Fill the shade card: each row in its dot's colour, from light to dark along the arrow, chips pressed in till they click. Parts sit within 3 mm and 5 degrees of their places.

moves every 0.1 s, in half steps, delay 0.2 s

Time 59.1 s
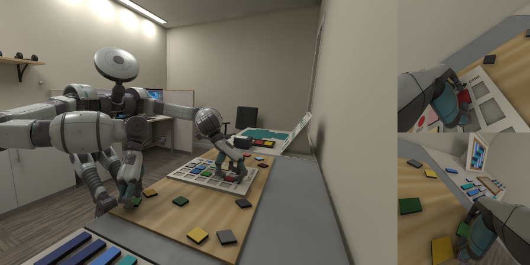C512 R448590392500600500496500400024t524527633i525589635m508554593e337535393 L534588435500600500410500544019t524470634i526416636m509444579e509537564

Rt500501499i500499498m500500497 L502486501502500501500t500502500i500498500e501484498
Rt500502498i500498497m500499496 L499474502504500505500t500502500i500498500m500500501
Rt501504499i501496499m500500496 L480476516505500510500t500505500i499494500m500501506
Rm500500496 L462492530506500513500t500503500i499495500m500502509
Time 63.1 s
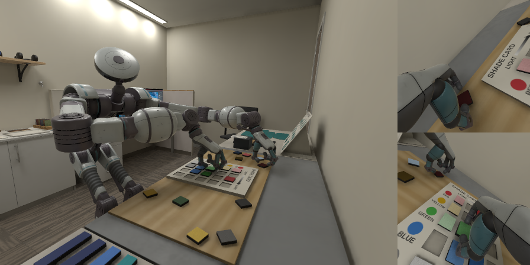C512 R517587459500600500589500454019t524531633i525585635m509555579e394536409 L587589484500600500439500579027t524475634i525409635m509445592e515539604

R500508500 L500504500
hold
hold
hold
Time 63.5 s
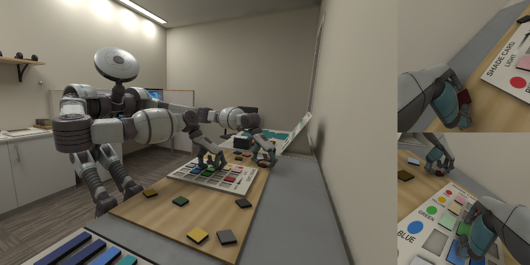C512 R517587459501600500589500454019t524531633i525585635m509555579e394537409 L586590484500600500439500579027t524475634i525409635m509445592e514539604

R500504500t501505499i501496499m500501499 Lt500497500i500502500
Rt500502500i500498500m500500499 Lt500494500i501505500
R500500500t500499500i500501500m500499500 Lt500491500i501509500
R500496500499500502500m500499501 Lt500491500i501505500
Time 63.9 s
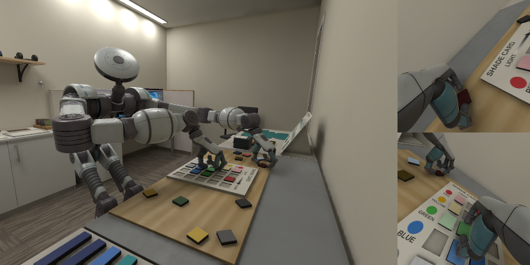C512 R517587459500600500589500454019t524531633i526585635m509556579e394537409 L586590484500600500439500579025t524473634i525410635m509445592e514539604

R501484498501500503500t500498500i500501500 Lt500501499i500500499
R497474501504500505500t500497500i499503500m500500503 Li500502498m500500499
R475476506505500510500t500496500i499505500m500500507 Lt500501498i500504498m500500497
R456490510506500513500m500499509 Lm500501496
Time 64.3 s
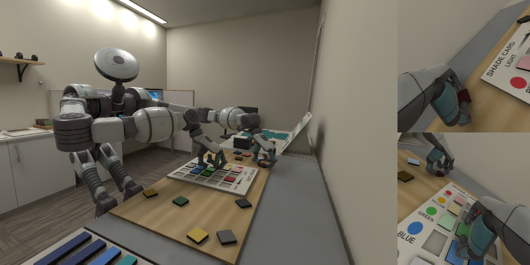C512 R517585459499600501589501454021t524529633i525586635m509555580e395536409 L586590484500600500439500579019t524469634i525414635m509445592e514539604

R462514507m500500508 Lt500497499i500503500m500500496
R485534502m500500506 Lm500500496
R499542502 Lt501496499i501504499m500500496
R502536501 L502500501t501496499i501506499m500500496
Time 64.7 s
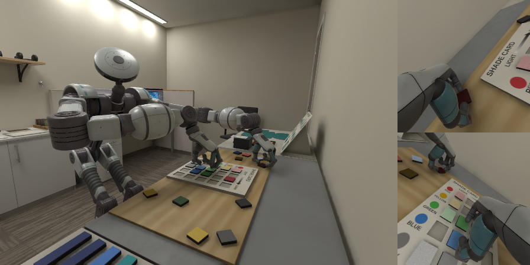C512 R510586461493600504589508454026t524526633i525590634m509554591e392535408 L586590484500600500439500579019t524470633i525415635m509446587e514539604

R499534502 L502488501t500495498i501507498m500500496
R498524503i499503504 L500474496m500500496
R498494503i499504505 L489466484500496500500
R496464500i499504505 L474466469500492500500m500499497e504476490
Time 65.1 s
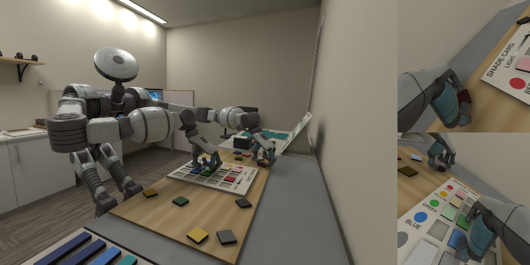C512 R510587461495600503589506454025t524526633i525589632m509554592e392536407 L586587484500600500439500579019t524470633i525415636m509446582e515538604

R485460486500504504500i499503504 L456472453500488500500e504478479
R470468469499510502500i500499500 L442478439502486501500e502486463
R451490450500514500500i500498498m500500501 L432488428500486500500e501494458
R441498436499516497500 L430498424501488498500e500496452
